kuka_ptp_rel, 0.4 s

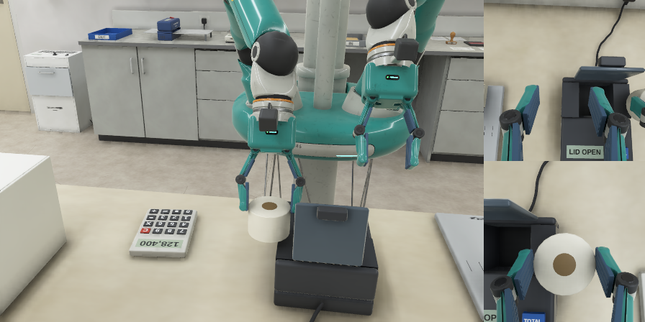R joints -13 55 66 -35 40 28, 708 -89 149, 45 3 -89, 6 -100 0, 65. L joints -18 46 74 -48 37 45, 706 74 239, 61 0 -79, 0 -100 0, 54. Torso joints 515. Camera 1295 -41 491, -90 -14 -41, -15 99 0

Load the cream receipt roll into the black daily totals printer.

R: PTP_REL {A1 -5.21, A2 6.62, A3 -9.05, A4 1.95, A5 3.88, A6 -1.38}
R: GRIP(59.0)
L: PTP_REL {A1 5.88, A2 -13.91, A3 20.00, A4 -8.24, A5 -8.52, A6 5.48}
